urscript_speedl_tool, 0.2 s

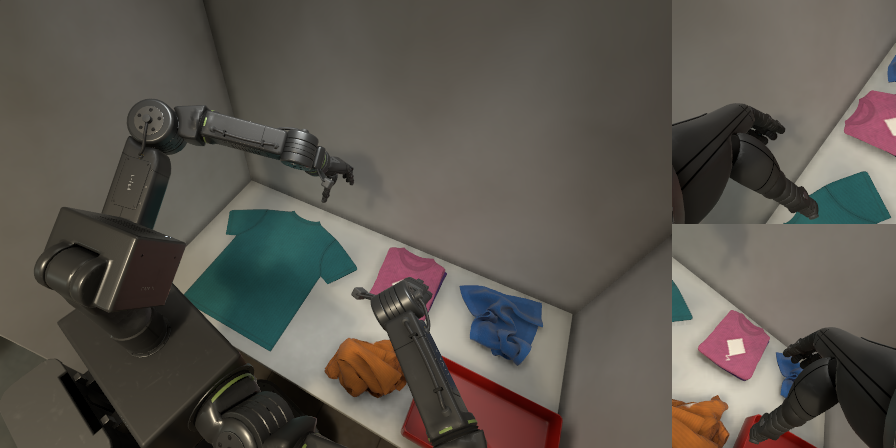R 140 725 348, 0 100 0, 56 0 83, 81, tips 13 -6 104, 18 87 105, 3 88 105, -10 87 102, -24 86 87. L -2 657 636, -1 100 0, -72 0 -69, 79, tips 13 6 105, 18 -86 105, 3 -86 105, -10 -88 102, -24 -86 87. Base. Camera 1069, -1 78 62, 100 1 0

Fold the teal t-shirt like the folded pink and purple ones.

speedl(in_tool([0.135, -0.007, 0.127, 0.01, -0.02, -0.63]), a=5) # right
rq_move(10) # right
set_thumb([0.000, 0.009, -0.001]) # right
set_index([0.000, -0.007, -0.001]) # right
set_middle([0.000, -0.015, 0.000]) # right
set_ring([0.000, -0.006, 0.000]) # right
set_little([0.000, 0.005, 0.000]) # right
speedl(in_tool([-0.003, -0.009, 0.145, 0.01, 0.03, 0.41]), a=5) # left
rq_move(6) # left
set_thumb([-0.005, -0.006, 0.001]) # left
set_index([0.000, 0.006, -0.001]) # left
set_middle([0.000, 0.006, 0.000]) # left
set_ring([0.000, 0.000, 0.000]) # left
set_little([0.000, 0.000, 0.000]) # left
set_base([0.000, 0.000, 0.00])
